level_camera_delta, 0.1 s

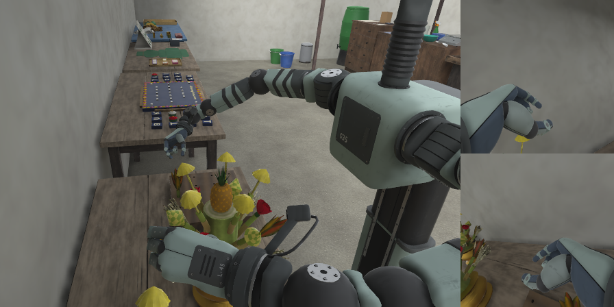R -175 554 1007, 30 45 -84, -95 11 -28, 17, tips 13 19 104, 13 60 106, 6 37 62, -8 34 55. L -70 299 319, -48 50 72, 84 50 21, 16, tips 13 -19 104, 13 -59 105, 6 -36 62, -9 -33 55. Base. Camera 1513, 1 47 88, 100 -3 0

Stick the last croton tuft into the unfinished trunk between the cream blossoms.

R496526555509515503499t500500500i500500499m500499500r500501500 L500500500500500500501t500500500i500499500m500500500r500500499 B500500500
